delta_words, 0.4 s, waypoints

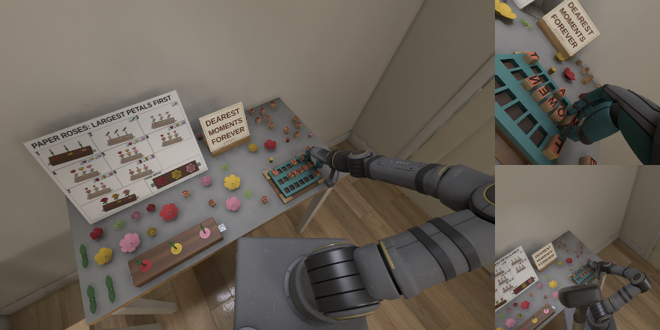R 228 686 448, -4 98 18, -56 -17 81, 15, tips 12 25 105, 20 54 105, 5 52 106. Base. Head 1 57. Camera 738, 0 84 54, 100 0 0

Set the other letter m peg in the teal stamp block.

R down 2 tipnear 2 tipright 7 close 14t500514496i499495498m500490495 E500499
